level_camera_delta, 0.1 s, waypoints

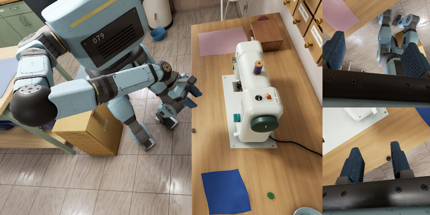R -2 611 436, 61 73 -30, -44 -1 -90, 46. L 154 272 694, 0 100 0, -76 0 -64, 94. Camera 858, -18 81 56, 98 22 0

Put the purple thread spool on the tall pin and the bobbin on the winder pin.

R494528498500504500500 L500500500
